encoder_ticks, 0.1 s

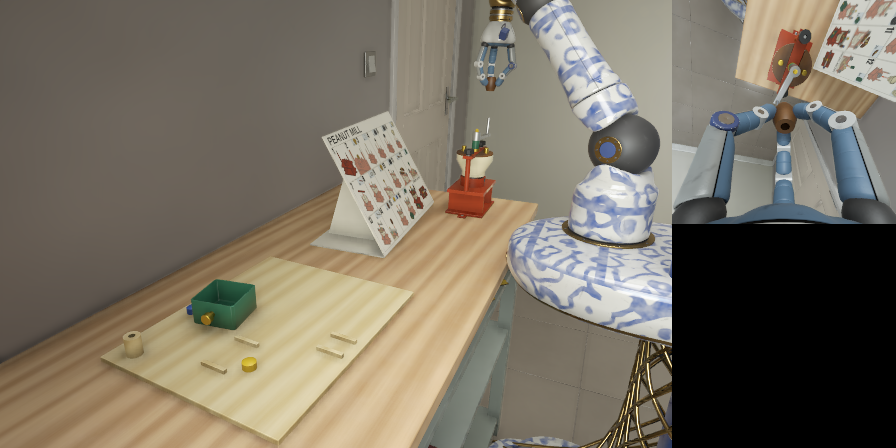R joints 26 37 -53 57 33 100 -59, 392 -395 357, 4 6 -100, 99 -16 3, 22, tips 0 -19 146, 18 10 146, -16 9 146. Torso joints 581. Base. Camera 73 1028 475, 47 -81 -35, -87 -49 -2
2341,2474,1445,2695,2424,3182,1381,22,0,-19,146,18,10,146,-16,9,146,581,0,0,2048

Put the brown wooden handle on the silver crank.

2412,2543,1474,2634,2460,3164,1378,7,1,-5,140,4,0,139,-4,0,140,581,0,0,2048
